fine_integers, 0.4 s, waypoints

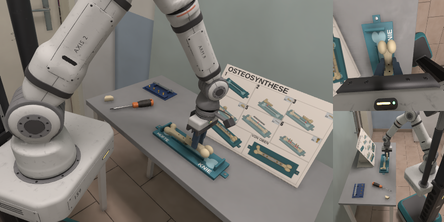R 443 251 79, -1 0 -100, -48 -88 1, 21. Base. Camera 434 -363 596, -15 82 -56, 96 26 12
44316,25130,7896,30395,-7773,-80,2107,0,0,0

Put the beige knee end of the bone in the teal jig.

45879,23688,6673,30338,-7905,-59,0,-13,0,-5
